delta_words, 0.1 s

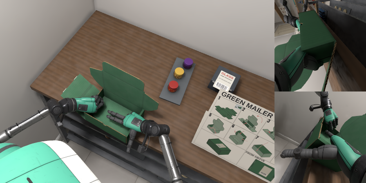R 3 1118 477, -22 96 17, -82 -27 50, 96, tips 104 -13 76, 27 146 94, 4 156 100, -9 33 86, -16 35 77. L -132 1081 606, 37 50 79, -91 1 42, 0, tips 12 -38 124, 25 -49 125, 7 -51 124, -10 -43 56, -22 -41 51. Base. Camera 1124, 4 85 52, 100 -5 0

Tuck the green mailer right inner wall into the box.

R right 2 down 16 away 10 tipaway 1 cw 3 tipleft 2t499501502i500500500m500501499r500493490l500495494 L left 2 down 11 away 2 tipaway 1t507471486i494516493m498511494r500500500l500500500 B500500500
